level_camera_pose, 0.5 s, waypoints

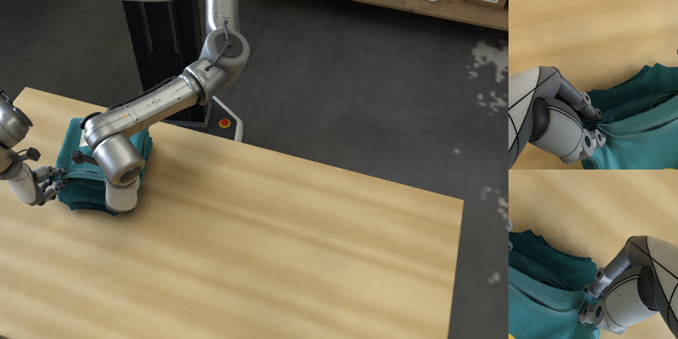R -457 1020 735, 34 59 73, -6 79 -61, 2, tips 16 37 136, 26 53 136, 8 57 137, -11 46 128. L -318 1018 721, -18 59 78, 6 -79 61, 0, tips 18 -46 133, 26 -61 136, 7 -59 136, -12 -55 129. Base. Camera 1908, 0 80 60, 100 0 0
R386755434534559573494579439002t500500500i500500500m500500500r500500500 L420755430482559578506421561000t500500500i500500500m500500500r500500500 B500500500

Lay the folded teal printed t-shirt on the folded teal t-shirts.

R386756434534559573494579439000t505537485i495483492m497487494r500502501 L420755430482560578506421561000t504466481i495525488m499515492
